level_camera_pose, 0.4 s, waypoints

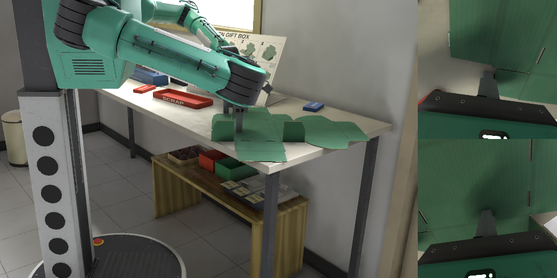R 103 468 1355, 0 100 0, -3 0 -100, 0. L 68 471 1580, 0 100 0, -3 0 -100, 0. Base. Camera 483, 0 35 94, 100 0 0
R526617589500600500497500400000 L517618645500600500497500400000 B500500500

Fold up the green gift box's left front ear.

R526619589500600500497500400000 L517618643500600500497500400000
